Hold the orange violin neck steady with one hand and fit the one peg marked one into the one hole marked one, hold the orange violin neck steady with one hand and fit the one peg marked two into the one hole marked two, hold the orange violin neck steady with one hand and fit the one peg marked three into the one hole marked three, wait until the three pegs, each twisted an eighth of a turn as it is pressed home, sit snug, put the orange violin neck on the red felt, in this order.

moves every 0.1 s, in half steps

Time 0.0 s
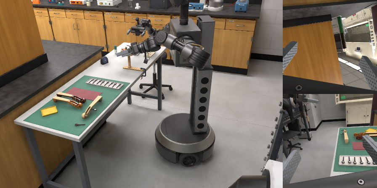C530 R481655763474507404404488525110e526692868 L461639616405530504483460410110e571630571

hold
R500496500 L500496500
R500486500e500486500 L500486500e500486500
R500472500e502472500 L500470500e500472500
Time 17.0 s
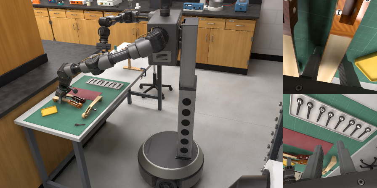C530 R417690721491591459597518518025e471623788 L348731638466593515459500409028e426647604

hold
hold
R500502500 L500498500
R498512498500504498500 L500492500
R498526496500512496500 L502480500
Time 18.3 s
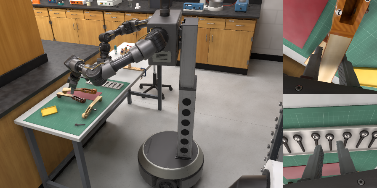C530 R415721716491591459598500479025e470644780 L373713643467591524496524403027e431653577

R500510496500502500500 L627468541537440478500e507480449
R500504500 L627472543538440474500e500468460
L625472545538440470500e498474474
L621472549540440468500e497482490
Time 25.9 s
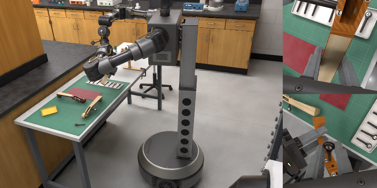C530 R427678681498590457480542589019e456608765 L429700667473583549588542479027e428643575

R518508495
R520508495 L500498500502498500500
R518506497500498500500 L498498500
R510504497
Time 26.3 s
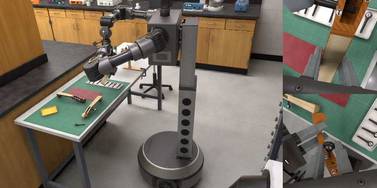C530 R430679680498590457480542588019e457609766 L429699667473582550588542479027e428644575

R506504498500500500515
R504502500500500498508 L498498500500498498500
hold
hold
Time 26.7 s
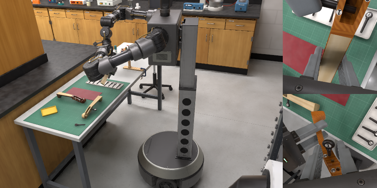C530 R431680680498590457480542588027e457610766 L429699667473583549589541480027e428643575

R500500500504502500500
R496502498518510499500
R490502499534518496500 L502500500
R490504497542522496500e474440399 L502500498500502502500
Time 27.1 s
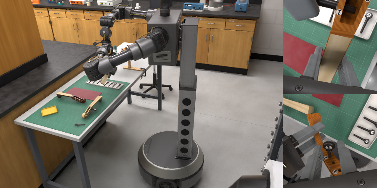C530 R430680680497595468487532594027e454605758 L429699668473583549589541480027e428643575

R494506496542520496500e482432395
R498504500528514498500
R500500504512506499473
hold
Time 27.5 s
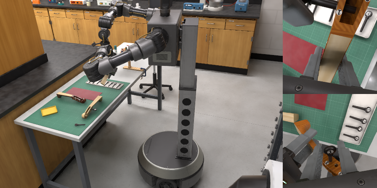C530 R429681679497599488497512599027e452597744 L429699667472582550588542479027e428644575

hold
hold
hold
R504500496 L500498498502498498500
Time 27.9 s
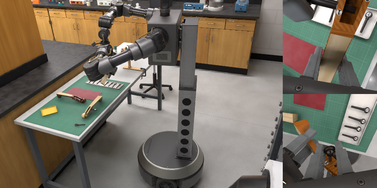C530 R429681680497599487497513599019e452597744 L429699667472582549588542479027e428643575

R506502498 L498498500502496496500
R508504500 L494496504502494496500
R510506499498498500500 L492496504502494494500
R510504495484492503500
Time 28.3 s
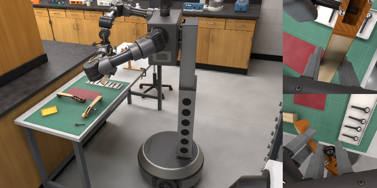C530 R430681680496599487497513599019e452597744 L429699668474583549589540480028e428643575

R510504493470486506500 L494496500
R508504496462480506500
R508502498460480506500
R508502496460480506500
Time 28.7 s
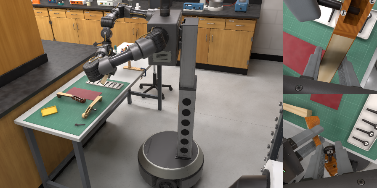C530 R430681679493593464485535593019e455604760 L429700667474583549589540480028e428643575

R510502493462480506500
R510502491462480508500e532554568
R510502493460480508500
R508500496460480508500
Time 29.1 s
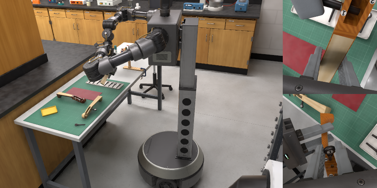C530 R431681678494580440471556577019e461616775 L429700667474583550589540480028e428643575

R508500496462480508500
R508500496462480508500
R508500494464482508500
R506500496476486503500 L496498500502498500500
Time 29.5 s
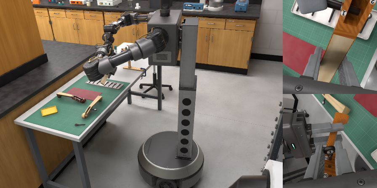C530 R431681678498561421458571556019e468628784 L429699667474583549590540480028e428643575

R504500498 L498498500500500502500
R498498498 L500498500500500504500
R496498498 L502500498
R496498500 L504502500500500502500
